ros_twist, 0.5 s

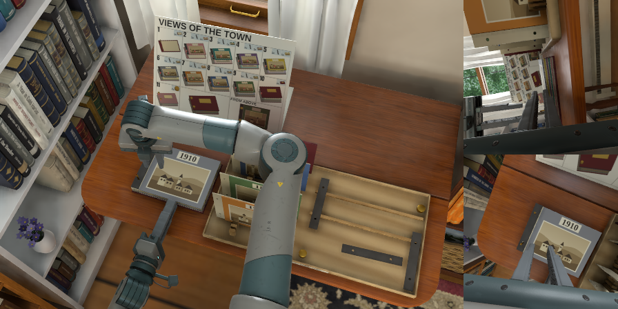R 678 -163 118, 11 2 -99, -38 -92 -6, 29. L 572 -172 44, 80 -60 -7, -5 4 -100, 12. Base. Camera -27 -204 1305, 48 -12 -87, -32 -94 -4

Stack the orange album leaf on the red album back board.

right_twist: {linear: {x: -0.141, y: -0.073, z: 0.116}, angular: {x: 0.03, y: -0.25, z: 0.70}}
right_gripper: {position: 0.019}
left_twist: {linear: {x: 0.000, y: 0.000, z: 0.000}, angular: {x: 0.00, y: 0.00, z: 0.00}}
left_gripper: {position: 0.012}
cmd_vel: {linear: {x: 0.000, y: 0.000}, angular: {z: 0.000}}
